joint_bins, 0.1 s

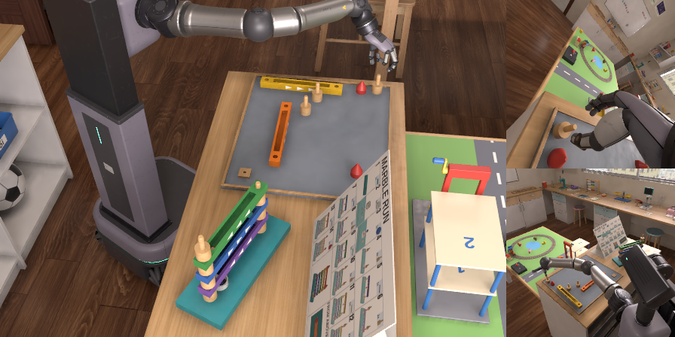R joints 119 77 55 54 -115 -71 66, 423 -676 928, 0 0 -100, 7 -100 0, 44, tips 13 11 105, 19 68 105, 5 67 105, -9 34 56. Torso joints 711. Base. Camera -924 -1311 1961, 53 46 -71, 63 -78 -3

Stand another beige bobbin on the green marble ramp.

122 128 125 128 131 135 132 140 128 128 128 128 128 128 128 128 128 128 128 128 128 128 128 128
